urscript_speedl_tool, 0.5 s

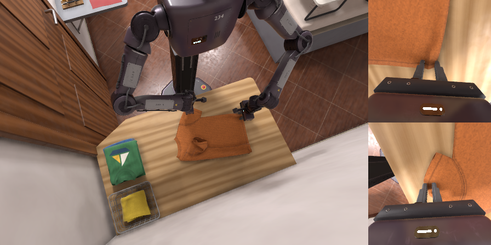R 42 1143 395, 7 100 1, 15 0 -99, 12. L 360 1144 356, -7 100 -1, -15 0 99, 26. Base. Camera 1159, 1 96 26, 100 -1 0

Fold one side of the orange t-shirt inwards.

speedl(in_tool([0.000, 0.004, 0.000, 0.00, 0.00, 0.00]), a=5) # right
rq_move(229) # right
speedl(in_tool([-0.001, -0.005, 0.000, 0.00, 0.00, 0.00]), a=5) # left
rq_move(225) # left
set_base([0.000, 0.000, 0.000])
